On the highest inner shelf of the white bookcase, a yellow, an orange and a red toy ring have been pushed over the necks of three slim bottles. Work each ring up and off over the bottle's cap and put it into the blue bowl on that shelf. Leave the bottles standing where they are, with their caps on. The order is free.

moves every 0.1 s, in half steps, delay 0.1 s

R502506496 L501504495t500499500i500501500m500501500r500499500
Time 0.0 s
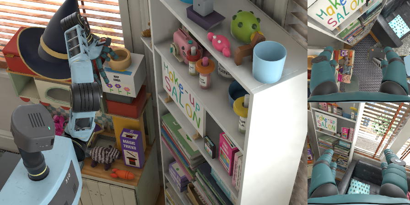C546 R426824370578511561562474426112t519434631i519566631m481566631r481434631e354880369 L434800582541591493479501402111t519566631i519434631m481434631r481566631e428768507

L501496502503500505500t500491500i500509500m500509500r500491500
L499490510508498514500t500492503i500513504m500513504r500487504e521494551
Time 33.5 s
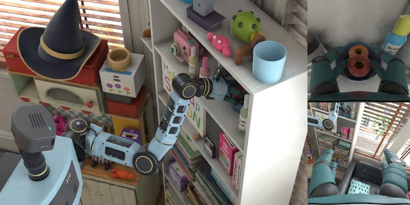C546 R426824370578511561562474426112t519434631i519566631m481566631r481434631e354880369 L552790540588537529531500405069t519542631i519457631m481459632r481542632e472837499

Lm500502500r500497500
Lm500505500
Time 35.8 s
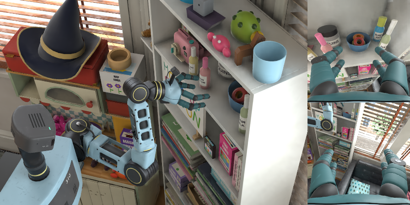C546 R426824370578511561562474426112t519434631i519566631m481566631r481434631e354880369 L515780528589536529531499405073t519545631i519456631m481456631r481545631e466836487

hold
hold
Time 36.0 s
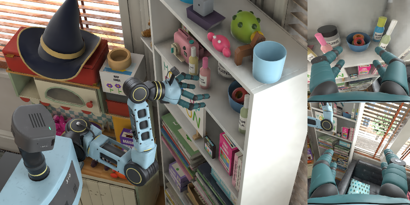C546 R426824370578511561562474426112t519434631i519566631m481566631r481434631e354880369 L515780528589536528531499405073t519545631i519456631m481456631r481545631e466836487

hold
hold
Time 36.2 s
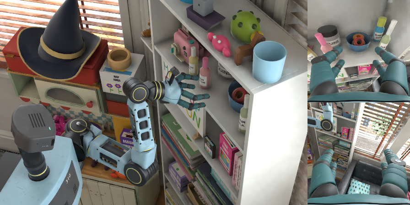C546 R426824370578511561562474426112t519434631i519566631m481566631r481434631e354880369 L514780528589536528531499405073t519545631i519456631m481456631r481545631e466836487

hold
hold
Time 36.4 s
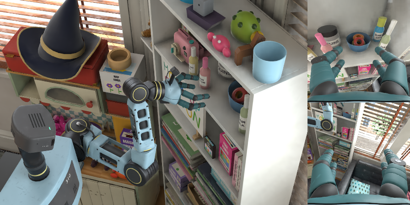C546 R426824370578511561562474426112t519434631i519566631m481566631r481434631e354880369 L515780528589536528531499405073t519545631i519456631m481456631r481545631e466836487

done
